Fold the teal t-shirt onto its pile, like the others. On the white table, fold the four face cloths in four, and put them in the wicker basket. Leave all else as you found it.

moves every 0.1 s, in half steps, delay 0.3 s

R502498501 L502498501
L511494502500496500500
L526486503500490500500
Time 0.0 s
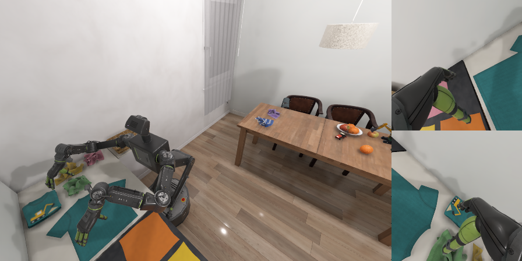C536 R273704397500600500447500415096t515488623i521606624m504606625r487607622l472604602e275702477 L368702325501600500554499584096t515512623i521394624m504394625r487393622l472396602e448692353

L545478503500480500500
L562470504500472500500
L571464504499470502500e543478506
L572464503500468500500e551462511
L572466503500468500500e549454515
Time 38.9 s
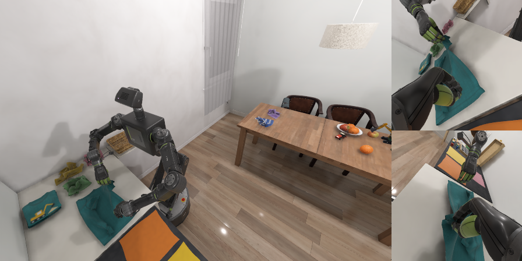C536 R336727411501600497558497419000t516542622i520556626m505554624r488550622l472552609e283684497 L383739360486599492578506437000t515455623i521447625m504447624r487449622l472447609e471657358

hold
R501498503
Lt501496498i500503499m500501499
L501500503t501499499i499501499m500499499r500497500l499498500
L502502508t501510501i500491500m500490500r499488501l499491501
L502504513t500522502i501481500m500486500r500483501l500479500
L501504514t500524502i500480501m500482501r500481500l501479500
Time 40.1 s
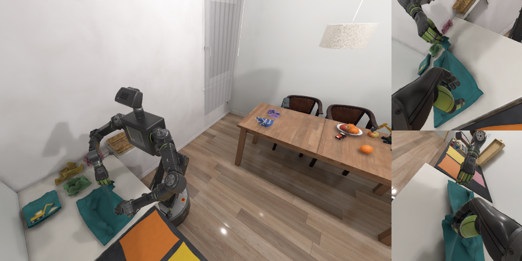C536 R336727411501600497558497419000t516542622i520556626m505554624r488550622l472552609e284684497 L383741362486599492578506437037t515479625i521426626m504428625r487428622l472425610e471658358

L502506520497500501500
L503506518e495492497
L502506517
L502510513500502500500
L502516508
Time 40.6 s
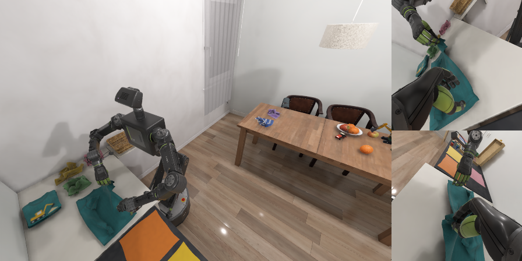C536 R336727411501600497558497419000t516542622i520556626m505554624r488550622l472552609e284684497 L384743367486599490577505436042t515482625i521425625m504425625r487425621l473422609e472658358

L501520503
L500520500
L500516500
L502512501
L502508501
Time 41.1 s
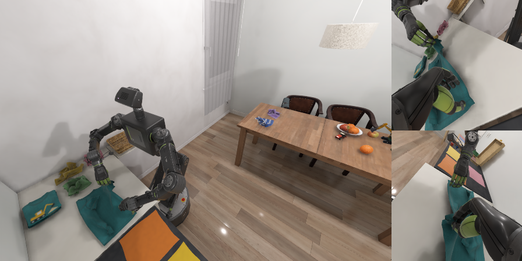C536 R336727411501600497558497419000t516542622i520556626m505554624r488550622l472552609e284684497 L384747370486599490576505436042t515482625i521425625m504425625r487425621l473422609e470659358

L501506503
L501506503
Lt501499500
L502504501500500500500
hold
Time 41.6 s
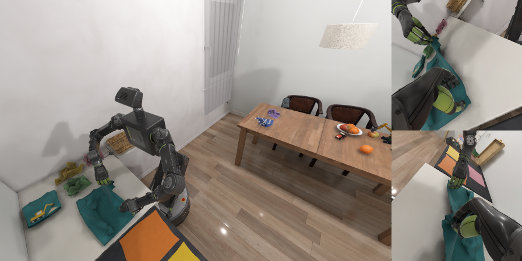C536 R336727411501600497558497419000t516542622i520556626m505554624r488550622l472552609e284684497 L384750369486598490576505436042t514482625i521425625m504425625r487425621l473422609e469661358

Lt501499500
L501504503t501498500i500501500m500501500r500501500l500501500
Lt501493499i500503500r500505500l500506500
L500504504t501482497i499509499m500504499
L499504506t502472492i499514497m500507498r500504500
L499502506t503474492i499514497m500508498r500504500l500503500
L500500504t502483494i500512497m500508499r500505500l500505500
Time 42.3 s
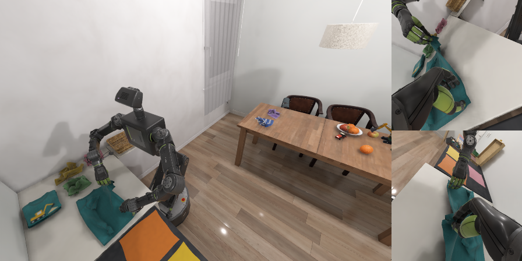C536 R336727411501600497558497419000t516542622i520556626m505554624r488550622l472552609e284684497 L384750369486598489577504436040t515481624i521425625m504426625r487426621l473424609e469661358

L500498504i500508498m500506499r500505500l500505500
L500498504t501494498i500509498m500506499r500505500l500506500
L498498503t501492498i500509498r500505500l500505500
L498498503i500510498m500505500
L498500503t501490497i500510497m500505500r500503500l500503500
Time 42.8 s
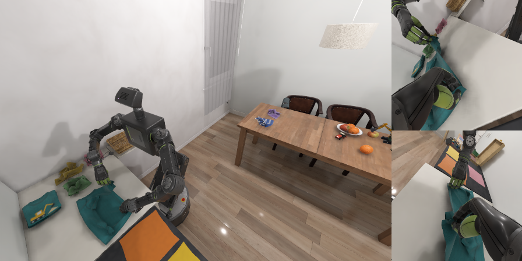C536 R336727411501600497558497419000t516542622i520556626m505554624r488550622l472552609e284684497 L383751370486598490577505436002t517454618i521438623m504436623r487434621l472432609e469662358

Lt501489496i500512497m500506499r500503500l500503500
L500500504t501488495i499512496m500506498r500503500l500503500
L500500504i499513496m500506498r500503500l500503500
L498502503t501487494i499514495m500506498r500503500
L498500503l500502500
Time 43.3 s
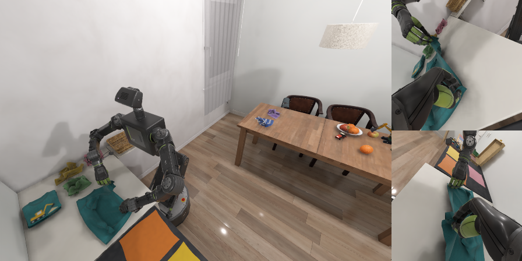C536 R336727411501600497558497419000t516542622i520556626m505554624r488550622l472552609e284684497 L383751370486598490576505436000t517454619i521439624m504439624r487440621l472438609e468662358

L498500503m501506498
Lt501486494
hold
Li500515495m500506497r500501500l500501500
Lm500507497
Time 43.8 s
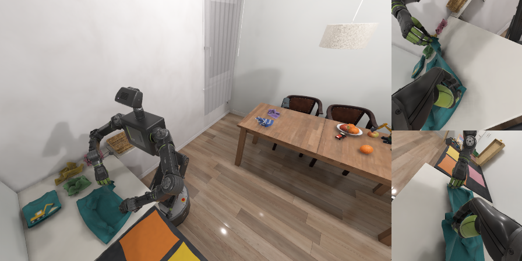C536 R336727411501600497558497419000t516542622i520556626m505554624r488550622l472552609e284684497 L382751371486598490576505436000t517454620i520439625m504441624r487444621l472442609e468661358

Lt501486493
Lt501485493r500501500
Ll500501500
hold
Li499516494m500507497
L502494501501500498500
L502482501502500497500
R497496498500498500500 L499472495505498496500
R492492493501498498500 L496466491507498492500m501507497
R487488486502496497500 L492464486508500491500e488480493
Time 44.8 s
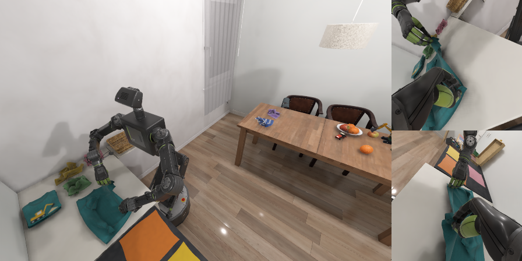C536 R336727411501600497558497419000t516542622i520556626m505554624r488550622l472552609e284684497 L382750371486599491576504436000t518454620i521439625m504441625r487445621l472444609e467661358

R481486477504494498500 L488464481509500492500e482482492
R474484469505492496500 L485470478509500492500
R468484463506490494500 L482474476508500491500
R466488459506490494500 L480480475508500491500
R464492458504490493500 L479484472508498491500
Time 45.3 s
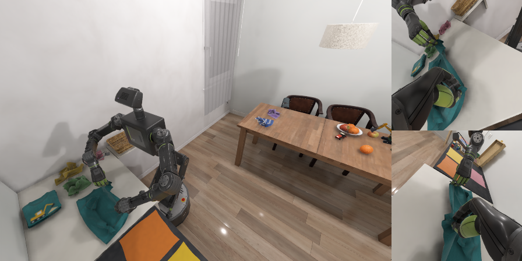C536 R332725407503600500561498421000t516542622i520556626m505554624r488550622l472552609e283684494 L380741367493600498577504437000t518454620i521439625m504441625r487445621l472444609e466657356

R462498457504490493500 L483492474508498491500
R462502457505488496500 L484496477507500492500
R464508458505488496500 L485502478506500494500
R466512459506490494500 L485504478506498494500
R468518463506490494500 L488506481506498494500
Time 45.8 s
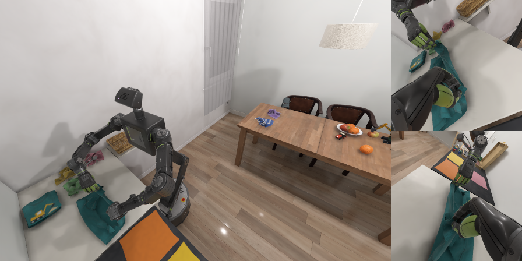C536 R323724395509599505569498427000t516542622i520556626m505554624r488550622l472552609e283683483 L375738360502600505578502437000t518454620i521439625m504441625r487445621l472444609e458657355

R471520467505490496500 L490506485506500494500
R478514478504492498500 L493506492
R492504491 L497502498501500498500e482498499
hold
hold
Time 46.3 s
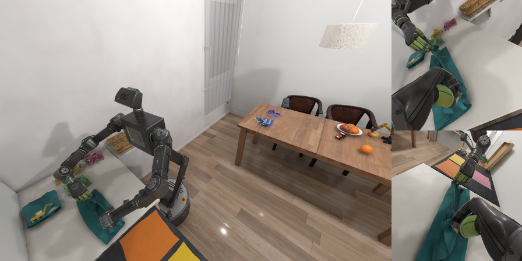C536 R314728385513598512575498434000t516542622i520556626m505554624r488550622l472552609e287684469 L372739355507599511578501438000t518454620i521439625m504441625r487445621l472444609e450660354

hold
hold
L502498501
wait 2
R509484512497504501500 L506494506
R516472521495508504500 L509490508
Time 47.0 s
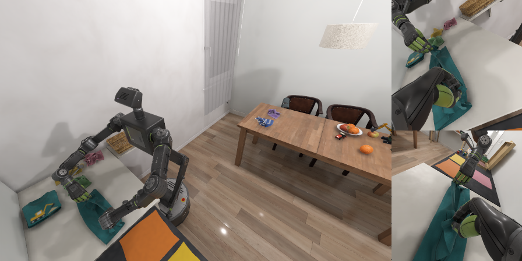C536 R313729384513598512576498435000t516542622i520556626m505554624r488550622l472552609e288684467 L371740355508599511578501438000t518454620i521439625m504441625r487445621l472444609e448659354

R518466524494508506500e482486531 L510488510
R521466524495508504500 L510488510
R519468523495510504500 L511490509
R519470523495510504500 L509492508
R519468523495508504500 L510496510
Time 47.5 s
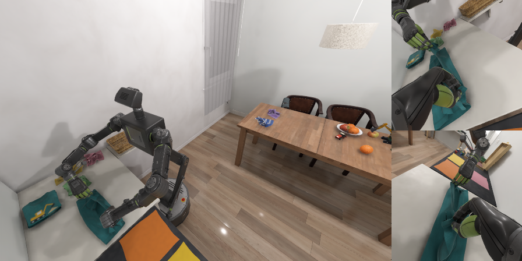C536 R316723388510599508573498431000t516542622i520556626m505554624r488550622l472552609e285682472 L373738356508599511578501438000t518454620i521439625m504441625r487445621l472444609e450658354

R519470523498508503500 L511498513
R522482526 L511498513
R524494530 L509498512
R526502531 L509498512
R528502532 L511498513
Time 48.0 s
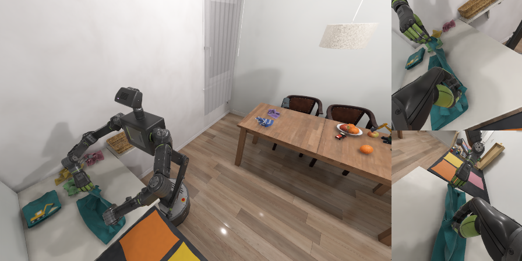C536 R321716394507600504567498426000t516542622i520556626m505554624r488550622l472552609e282679480 L375737359508599511578501438000t518454620i521439625m504441625r487445621l472444609e454657354

R528502532 L511498513
R526504531499500502500 L509500512
R522514526 L507504508
R515526518 L504510505
R511534513 L503514502
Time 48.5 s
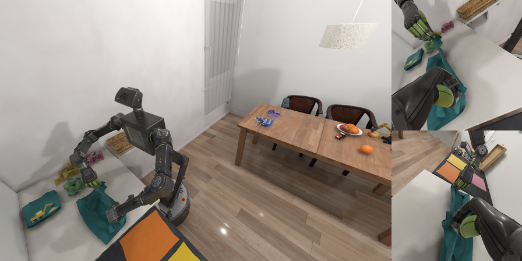C536 R328717402507600504567498426000t516542622i520556626m505554624r488550622l472552609e281680486 L378737362508599511578501438000t518454620i521439625m504441625r487445621l472444609e456656354

R507534511 L502512501
R505520507 L502506501
hold
hold
hold
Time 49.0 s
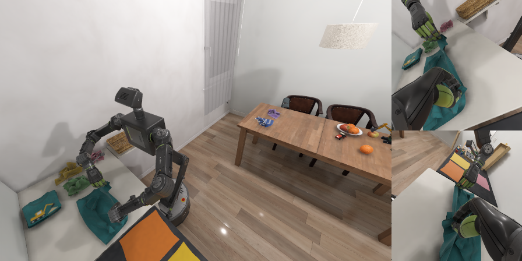C536 R331724406507600504567499426000t516542622i520556625m505554624r488550622l472552609e282682490 L379740362508599511578501438000t518454620i521439625m504441625r487445621l472444609e457658355

L499498502
R500498500
R491500488502496497500 L498500496501500498500
R480504475503492495500 L493502492504500498500
R474506469504490493500 L490504490504500498500
R474508469506488494500 L490504490505500496500
R475514472505490496500 L493504492e476502498
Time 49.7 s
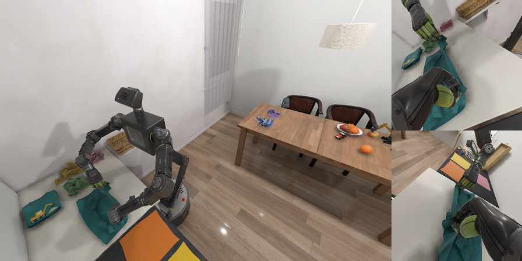C536 R330725404508600505568498427000t516542622i520556625m505554624r488550622l472552609e282683489 L378741362508599512578501438000t518454620i521439625m504441625r487445621l472444609e456659355

R477520475505490496500 L492506493502500497500
R478524478505490496500 L493506492502500497500
R479526476505490496500 L493506492
R479526476505492496500 L493506492501498498500
R479526476505490496500 L492508491502500497500
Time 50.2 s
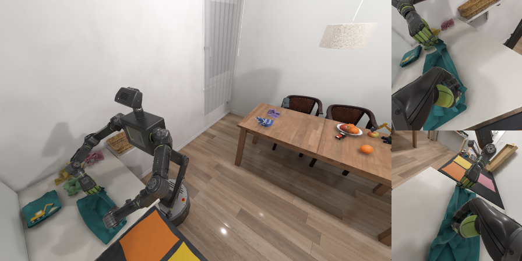C536 R323729396512599511575498434000t516542622i520556625m505554624r488550622l472552609e284684480 L375742359512598515578500438000t518454620i521439625m504441625r487445621l472444609e451660354

R477526475506490494500 L493508492502500497500
R479526476504490493500 L493508492501500498500
R481526477503490495500 L492506493502500497500
R481528477505488496500 L492506491
R481528477506488494500 L492504491504500498500
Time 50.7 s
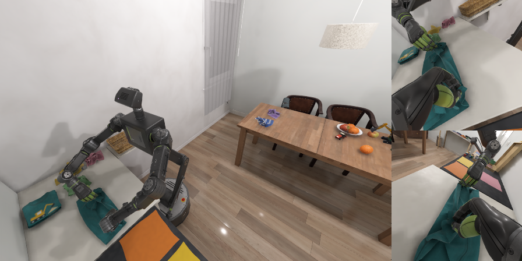C536 R317737389517597517581497441000t516542622i520556625m505554624r488550622l472552609e289687469 L373745356514598517579500438000t518454620i521439625m504441625r487445621l472444609e446663355

R481526477506490494500 L493504492
R486516488504494498500 L496502495501500498500
Lr500501500
hold
L501498503
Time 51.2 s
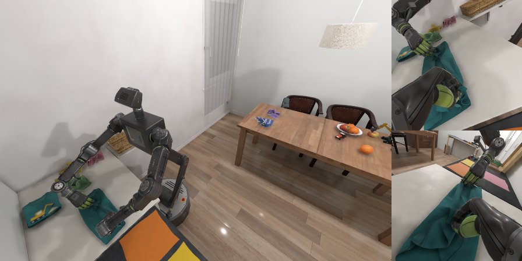C536 R312744383520595523586494449000t516542622i520556625m505554624r488550622l472552609e296686454 L371747354516597520579500438000t518454620i521439625m504441625r487445621l472444609e440665355

hold
hold
R502498501
hold
hold
R499500502 L503498499
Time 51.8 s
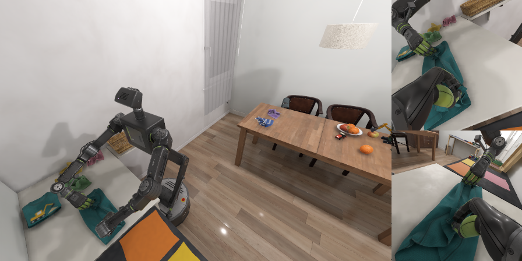C536 R312745383520595524586495449000t516542622i520556625m505554624r488550622l472552609e297686452 L371747354516597520579499438000t518454620i521439625m504441625r487446621l472444609e440666356

R498502499t501507497i500492497m500499499r500502500l500502500 L502498497t500489496i499513496m500505498r500498500l500498500
R498502496t500498500i501499499m499504500r500508500l500506500 L501498494t498502501i499505498m500500499r500493500l500494500
R496502495t499491502i501505500m499508501l500508500 L502498492t497515504i500497500m500495501r500491500l499490500
R495500497t499485502i500510500m500511501r500511500l500511500 L501498491t497520504i500493500m500491501r500490500l500490500
R496498495t499488502i500508500m500507501r500509500 L499500490i500493501m500494501l501494500
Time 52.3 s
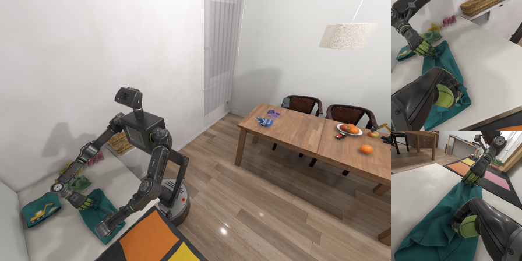C536 R311745383520595524586495449000t516542622i520556626m505554624r488550622l472553609e297686451 L371747353516597520579499438000t518454620i521439625m504441625r487446621l472443609e440666356

R495498493t500489500i500509500m500508500r500510500l500508500 L497500489t500511501i500493500m500493500r500492500l501493500
R493498492t500495500i500504500m500504500r500507500l500507500 L496500486t500504500i500497500m500497500r500495500l501496500
R489496491495504504500t500494500i500507500m500507500r500508500l500509500 L491498483495500504500t500505500i500495500m500494500r500494500l500494500
R488494489490508510500 L488498481492500507500
R486492488488508514500t500494500i500506500m500506500r500507500l501507500 L488496481489500507500t500505500i500494500m500495500r500495500l500494500
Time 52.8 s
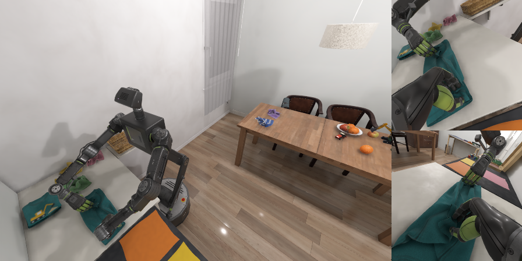C536 R310746381520595524586495449023t515528624i521565625m504565625r488564622l472566609e299685448 L371747350516597520579499438026t515474625i521433626m504433626r487433621l472431609e438667356

R488488489489508512500m500504500 L487492483488500509500i500496500e492492498
R491480488489510512500l500503500 L487482483488500509500
R490472490487510511500e476492525 L487472486488500509500
R494460494487510511500 L490458490490500510500
R498448499489510512500 L494448494490500510500
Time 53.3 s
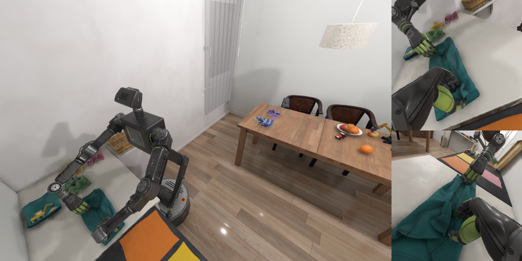C536 R306745377513598515583497445039t515520624i521574625m504574625r487575622l473577610e297684450 L367747345511599513579499438039t515480625i521426626m504426626r487426621l473423609e436666356

R502440501488510514500 L497440498490500510500
R502444504489508512500 L501444503491500508500
R502464504492504507500 L502464504494500506500
hold
hold
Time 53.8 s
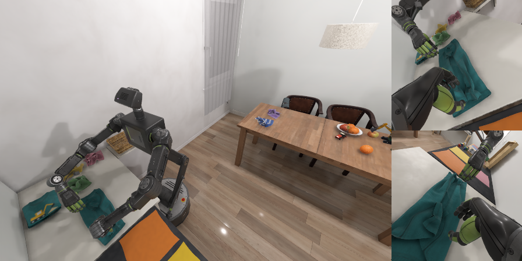C536 R304734374503600503578500437041t515519624i521575625m504575625r487576622l472578610e290682460 L364736341502600503579500438040t515481625i521425626m504425626r487425621l473422609e442659354

L500498500
hold
B506494503
B516483508
B527472514
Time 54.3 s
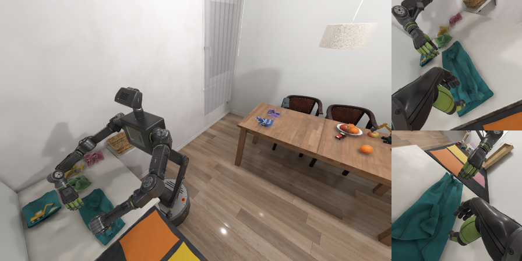C536 R304730374500600500577500436041t515519624i521575625m504575625r487576622l472578610e288681462 L365732341500600500579500438040t515481625i521425626m504425626r487425621l473422609e445657354

B534464517
B538459518
B538460518
R505494503500500500500 B533466517
B525474513
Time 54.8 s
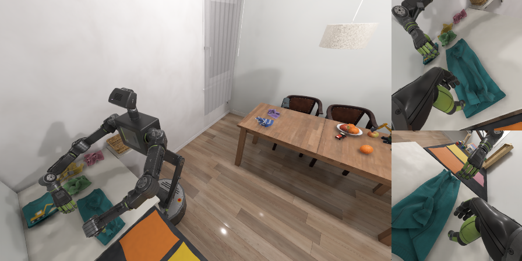C536 R294729368500600500579500439041t515519624i521575625m504575625r487576622l472578610e274681455 L356732337499600500581501441040t515481625i521425626m504425626r487425621l473422609e435657353

B514485507
hold
hold
hold
hold
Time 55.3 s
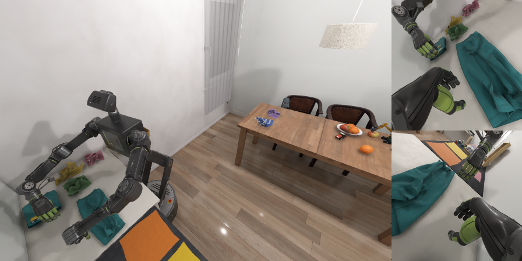C536 R276730358501600500582499443041t515519624i521575625m504575625r487576622l472578610e253680444 L339732330500600500584500445040t515481625i521425626m504425626r487425621l473422609e420657350

hold
hold
hold
hold
hold
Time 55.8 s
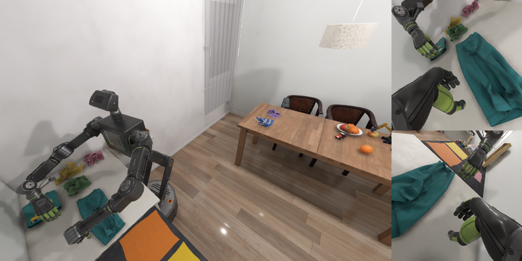C536 R278729358500600500582500443041t515519624i521575625m504575625r487576622l472578610e253680444 L341732330499600500584501445040t515481625i521425626m504425626r487425621l473422609e420657350

hold
R510500515 L490498513
R521502528500502500500t500499500i500501500 L477500524500502500500
R531502546 L464502539500504500500
R539504557500504500500 L454502547500504500500t500501500m500499500r500499500
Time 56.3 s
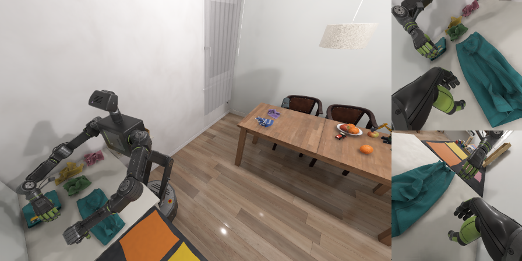C536 R277729358500600500582500443041t515519624i521575625m504575625r487576622l472578610e253680444 L340732330500600500584500445040t515481625i521425626m504425626r487425621l473422609e420657350

R543504562 L449500552500504500500e462498499
R544506563500504500500m500501500 L449502552500504500500e461496500
R546506561 L450502550500504500500e458500501
R544506560500504500500 L452502551500504500500e461502503
R546506561 L452502551499504502500e457502503
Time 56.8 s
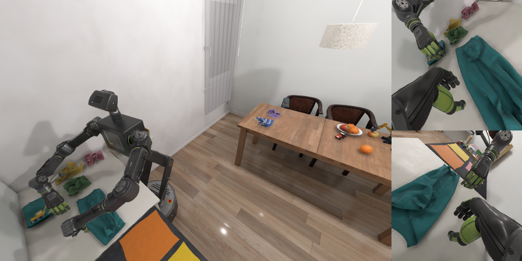C536 R286731370500600500581500441042t515518624i521576625m504575625r487576622l472578610e249683455 L330733340500600500582500443041t515481625i521425626m504425626r487424621l473422609e414657350

R544504563501504498500r500501500l500501500 L452502551499504502500i500499500
R544504563501504498500 L450502550500504500500
R546506561500504500500 L452502551500504500500
R546506561 L450502550
R542510559500502500500 L452502551500504500500t500501500l500499500e449502512
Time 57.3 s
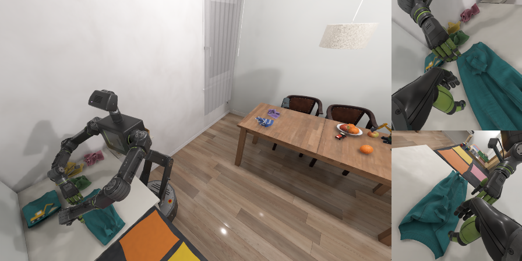C536 R298733386500600500579500438043t515518624i521576625m504576625r487576622l472578610e247684468 L317734353500600500580500440042t515482625i521425626m504424626r487424621l473422609e403657350

R535528548 L452502551e445500515
R527546537 L453502549499504502500e452504516
R517546526 L453508549e452510519
R511536518502500501500 L459518548500502500500e453514521
R507518508 L464526546500502500500e456520523
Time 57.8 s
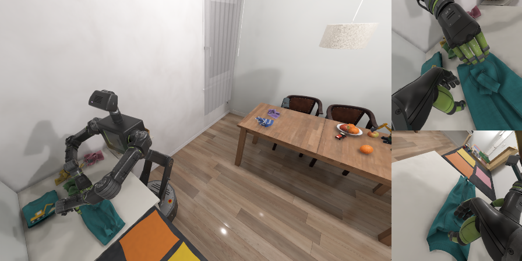C536 R308737401500600499577499436043t515518624i521576625m504576625r487577622l472578610e247686478 L303735367501600500578499437042t515482625i521424626m504424626r487424621l473422609e389658353

L469534545e461524524
L478532538e472522521
L487522527e479518516
L495510513e491510508
L500502504e498504503
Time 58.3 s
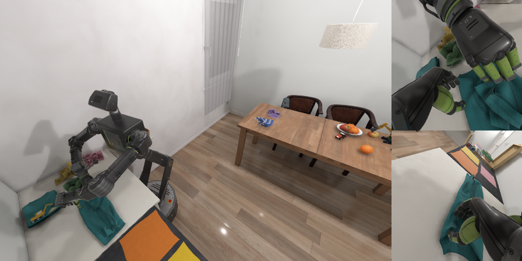C536 R311745406500600500577500436043t515518624i521576625m504576625r487577622l472578610e248689481 L292741379501600500577499436043t514482625i521424626m504424626r487424621l473421609e377662359

Le497500501
hold
hold
hold
hold
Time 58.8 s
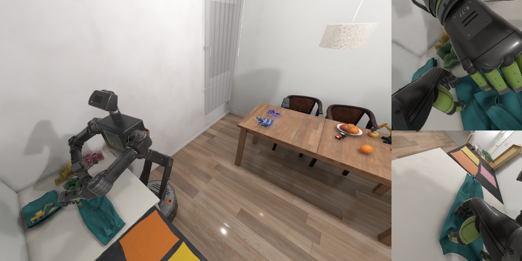C536 R311744405500600500577500436043t515518624i521576625m504576625r487577622l472578610e248689480 L290745383500600500577500436043t514482625i521424626m504424626r487424621l473421609e374664361

L504498500
hold
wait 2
R502508501 L500506496
R502518501 L497516494
R503520502 L499520497
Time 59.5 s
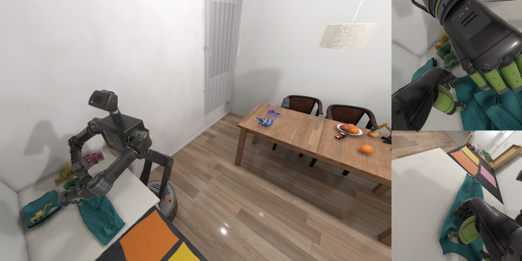C536 R311744405500600500577500436043t515518624i521576625m504576625r487577622l472578610e248689480 L290745383500600500577500436043t514482625i521424626m504424626r487424621l473421609e374664361

R503516499 L500518500
R503512499 L503512499
R502510501 L503508502
L503504502m500499500
L502502501
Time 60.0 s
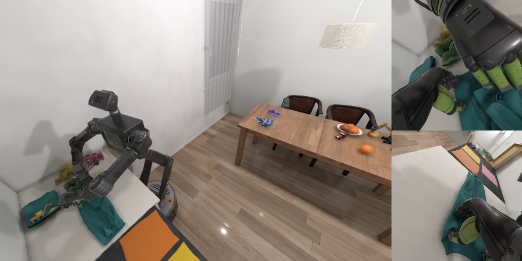C536 R311749405500600500577500436043t515518624i521576625m504576625r487577622l472578610e249690481 L289749382500600500577500436043t514482625i521424626m504424626r487424621l473421609e374668362

R502500501 Lt501500500
Lm500499500
Ri500501500
Lm500498500
Rt500502500i500498500m500498500r500497500l500498500 Lt501498500i500502500m500501500r500502500l500502500
R503502499t501509499i500496500r500494500l500494500 L504502500t501491499i500505500m500502500r500506500l500506500
Rt502520496i500490499m500495499 L506504497t501481496i500509498m500505499
R503502499t503528492i499485497m500492498r500495500l500495500 L509504496t502472492i499515497m500508499r500505500l500505500
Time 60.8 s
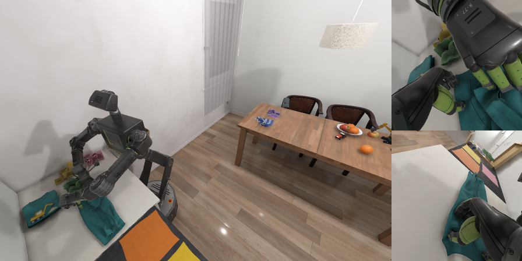C536 R311750405500600500577500436043t515518624i521576625m504576625r487577622l472578610e249690481 L289750382500600500577500436043t515482625i521424626m504424625r487424621l473421609e374669363

Rt502524492i499486496m500492498r500496500l500496500 L509502496t502474492i499514497m500508499r500504500l500504500
R504502500t501515495i500489497m500492499r500495500l500495500 L509502496i500511498m500507499r500504500l500505500
R504500500i500492498r500495500l501495500 L507500495i500508498m500506499r500505500l500506500
R504500500i500491499m500495500r500495500l501495500 L507500495t500495499r500505500l500506500
Rt501508497i500490498m500495499r500495500l500496500 L507500495t500495499i500508498m500505500r500505500
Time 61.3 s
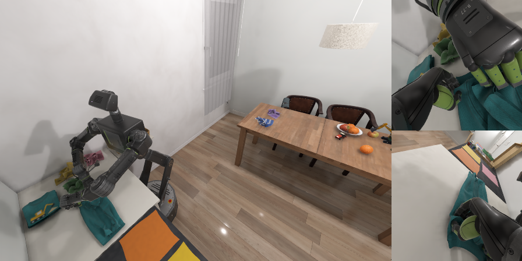C536 R311750405500600500577500436006t517544618i520563623m504567623r488569622l472571610e250691480 L290750381500600500577500436005t517455618i520438623m504433624r487432621l472429609e374669362

R504500500t501510496i500490497m500495499r500496500l500496500 L508500498t501492497i500510497m500505499r500504500l500503500
Rt501511496i500489497m500495499r500496500l500497500 L508500498t501491496i500511497m500505499r500503500l500503500
R504500500t501512495m501495499l500497500 L509500496t501489496i499512497m500505499r500503500l500503500
Rt501513495i500488497r500498500 L507500495
R505500499m500495499r500498500l500498500 L507500495t500488495i499513496m500505499r500502500l500502500
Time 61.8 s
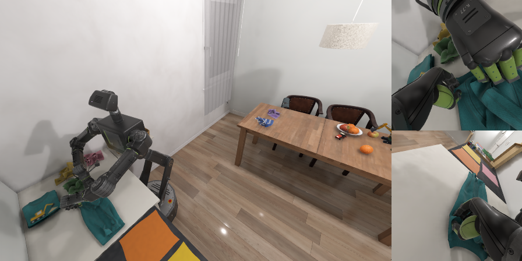C536 R312750405500600500577500436003t517544619i521561624m504562623r488562622l472564610e250691480 L291750380500600500577500436001t517454619i521439624m504438623r487439621l472436609e376669362

Ri499488496m500494499r500498500 L508502493t501487494i500514495m501506498r500503500l500503500
Rt500515493i499487495r500497500l500498500 L508502493
R504502500i499486495m500494498l500498500 L510502494
R505502499 L509502496i499515495
Rt501516493 L507502495
